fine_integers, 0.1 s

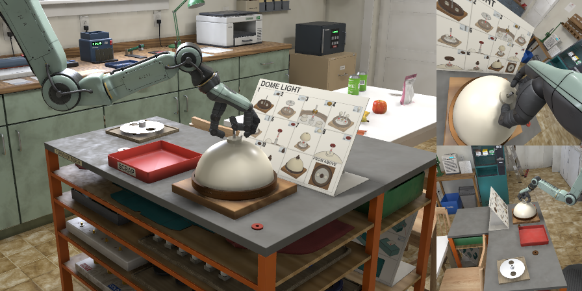R 653 -158 169, 0 0 -100, 97 -26 0, 32, tips 21 20 133, 21 92 135, 8 52 89, -14 49 80. Base. Camera 147 -1456 606, 32 90 -31, 94 -33 -1
65267,-15786,16923,-24932,-19106,44,3242,2095,2046,13281,2137,9200,13461,831,5196,8927,-1362,4866,7970,0,0,0

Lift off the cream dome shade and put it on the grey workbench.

65231,-15785,15625,-24948,-19109,27,2970,2195,2346,12881,2187,8951,13111,833,5235,8881,-1361,4865,7979,2,0,3
